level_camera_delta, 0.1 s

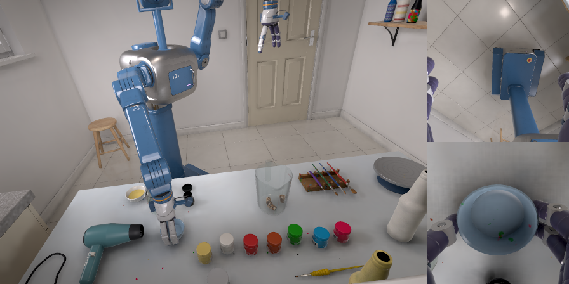R -192 599 470, 0 100 0, 13 0 -99, 69, tips 0 -46 145, 12 40 147, -12 40 147. L 235 164 1074, 0 100 0, -65 0 -76, 126, tips 0 75 145, 12 -74 147, -12 -74 147. Camera 621, -5 51 86, 100 10 0

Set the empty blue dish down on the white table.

R500495500500500500508t500495500i500505500m500505500 L500500500500500500500
